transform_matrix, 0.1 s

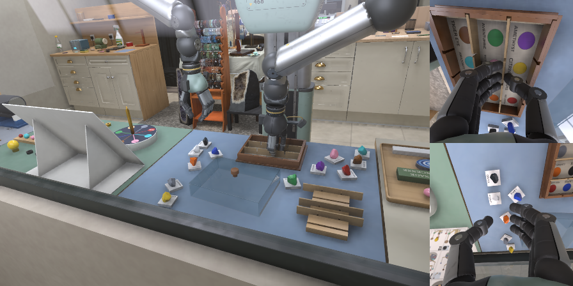R 371 -216 962, 1 0 -100, 0 100 0, 30, tips 0 -24 145, 23 23 147, 0 23 147, -23 23 147. L 323 44 831, -12 -5 -99, 99 0 -12, 1, tips 0 13 144, 23 -6 146, 0 -6 146, -23 -6 147. Base. Camera 1168 245 1310, -80 -40 -45, -41 91 -9
right matrix: -1.000 0.000 0.008 0.371 0.000 1.000 -0.005 -0.216 -0.008 -0.005 -1.000 0.962; gripper: 0.030; thumb: 0.000 -0.024 0.145; index: 0.023 0.023 0.147; middle: 0.000 0.023 0.147; ring: -0.023 0.023 0.147
left matrix: -0.005 0.992 -0.125 0.323 0.999 -0.001 -0.047 0.044 -0.046 -0.125 -0.991 0.831; gripper: 0.001; thumb: 0.000 0.013 0.144; index: 0.023 -0.006 0.146; middle: 0.000 -0.006 0.146; ring: -0.023 -0.006 0.147
base: 0.000 0.000 0.000

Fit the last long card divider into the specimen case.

right matrix: -1.000 -0.001 0.008 0.371 -0.001 1.000 -0.005 -0.217 -0.008 -0.005 -1.000 0.962; index: 0.023 0.023 0.146; middle: 0.000 0.023 0.146; ring: -0.023 0.023 0.146
left matrix: -0.005 0.992 -0.125 0.323 0.999 -0.001 -0.047 0.045 -0.046 -0.125 -0.991 0.831; gripper: 0.003; thumb: 0.000 0.015 0.144; index: 0.023 -0.008 0.146; middle: 0.000 -0.007 0.146; ring: -0.023 -0.008 0.147
